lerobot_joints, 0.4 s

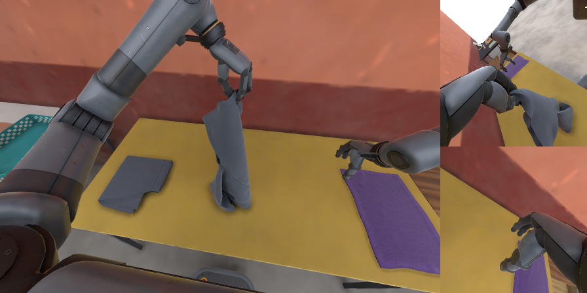R joints -2 87 -2 113 -117 58 -140, 505 -357 509, 0 0 -100, 99 -17 0, 73, tips 17 2 124, 28 92 125, 6 92 125, -17 92 121. L joints 68 42 -29 98 104 -96 -31, 533 38 716, 0 0 -100, 17 99 0, 0, tips 17 -43 121, 25 -59 126, 6 -56 124, -13 -51 121. Torso joints 824. Base. Head 9 49. Camera 128 12 965, 65 10 -75, 15 -99 0
{"right_j1.pos": -1.5, "right_j2.pos": 87.3, "right_j3.pos": -1.9, "right_j4.pos": 113.3, "right_j5.pos": -116.7, "right_j6.pos": 57.7, "right_j7.pos": -140.3, "right_grip.pos": 76, "right_thumb_x.pos": 16.8, "right_thumb_y.pos": 2.4, "right_thumb_z.pos": 124.0, "right_index_x.pos": 27.7, "right_index_y.pos": 91.5, "right_index_z.pos": 124.8, "right_middle_x.pos": 5.6, "right_middle_y.pos": 91.8, "right_middle_z.pos": 124.5, "right_ring_x.pos": -16.6, "right_ring_y.pos": 92.0, "right_ring_z.pos": 120.7, "left_j1.pos": 68.1, "left_j2.pos": 42.2, "left_j3.pos": -28.5, "left_j4.pos": 97.7, "left_j5.pos": 104.0, "left_j6.pos": -96.2, "left_j7.pos": -31.1, "left_grip.pos": 0, "left_thumb_x.pos": 17.2, "left_thumb_y.pos": -43.4, "left_thumb_z.pos": 121.4, "left_index_x.pos": 24.6, "left_index_y.pos": -59.4, "left_index_z.pos": 125.6, "left_middle_x.pos": 5.6, "left_middle_y.pos": -56.1, "left_middle_z.pos": 124.0, "left_ring_x.pos": -12.9, "left_ring_y.pos": -50.9, "left_ring_z.pos": 121.0, "t1.pos": 824.0, "forward.pos": 0.0, "left.pos": 0.0, "turn_left.pos": 0.0, "pan.pos": 8.6, "tilt.pos": 48.7}

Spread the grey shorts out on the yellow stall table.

{"right_j1.pos": 0.2, "right_j2.pos": 85.7, "right_j3.pos": -4.4, "right_j4.pos": 114.1, "right_j5.pos": -118.7, "right_j6.pos": 57.9, "right_j7.pos": -139.8, "right_grip.pos": 75, "right_thumb_x.pos": 16.6, "right_thumb_y.pos": 2.4, "right_thumb_z.pos": 124.1, "right_index_x.pos": 27.6, "right_index_y.pos": 91.7, "right_index_z.pos": 124.8, "right_middle_x.pos": 5.6, "right_middle_y.pos": 92.2, "right_middle_z.pos": 124.5, "right_ring_x.pos": -16.8, "right_ring_y.pos": 92.6, "right_ring_z.pos": 120.7, "left_j1.pos": 58.0, "left_j2.pos": 47.5, "left_j3.pos": -26.8, "left_j4.pos": 105.4, "left_j5.pos": 102.3, "left_j6.pos": -92.8, "left_j7.pos": -31.8, "left_grip.pos": 0, "left_thumb_x.pos": 20.3, "left_thumb_y.pos": -65.8, "left_thumb_z.pos": 110.4, "left_index_x.pos": 22.6, "left_index_y.pos": -38.5, "left_index_z.pos": 116.6, "left_middle_x.pos": 5.6, "left_middle_y.pos": -49.6, "left_middle_z.pos": 120.8, "left_ring_x.pos": -13.0, "left_ring_y.pos": -50.8, "left_ring_z.pos": 121.0, "t1.pos": 824.0, "forward.pos": 0.0, "left.pos": 0.0, "turn_left.pos": 0.0, "pan.pos": 8.7, "tilt.pos": 48.6}
